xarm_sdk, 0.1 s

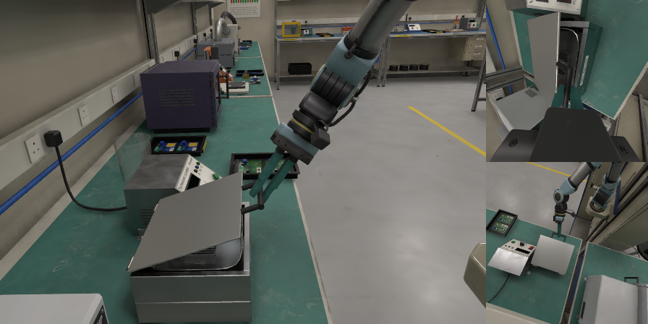R 553 -352 1059, 57 17 -80, -81 0 -58, 11. Camera 566 254 1395, 3 -91 -40, -100 -1 -3
arm.set_servo_cartesian([553.4, -351.6, 1059.3, -144.2, 7.9, -84.1])
arm.set_gripper_position(121)

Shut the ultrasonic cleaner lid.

arm.set_servo_cartesian([541.8, -350.3, 1016.5, -144.9, 7.9, -83.8])
arm.set_gripper_position(2)
